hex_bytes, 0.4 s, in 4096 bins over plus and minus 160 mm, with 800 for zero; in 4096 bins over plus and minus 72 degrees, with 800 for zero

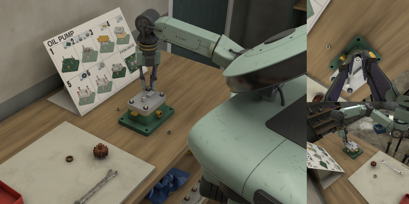R -13 737 1168, 0 100 0, 99 0 15, 20. Base. Camera 848, 1 57 82, 100 -1 0

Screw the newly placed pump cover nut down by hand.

8008087FE7FE7FF2B0D57800800800
